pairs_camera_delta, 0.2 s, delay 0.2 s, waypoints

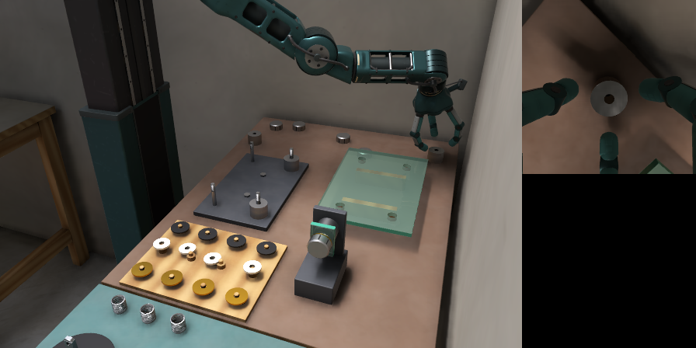R 459 -90 1230, 29 81 51, -13 56 -82, 61, tips 0 -39 152, 34 19 153, -33 19 153. Base. Camera 619, -3 -86 -51

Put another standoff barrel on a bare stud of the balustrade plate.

position x=+3 y=+26 z=+15 rotation rx=+0.1 ry=+0.3 rz=+0.7 grip=-17 thumb thumb_x=+0 thumb_y=+9 thumb_z=+0 index index_x=-9 index_y=-5 index_z=+0 middle middle_x=+8 middle_y=-5 middle_z=+0 | base forward=+0 left=+0 turn_left=+0.0
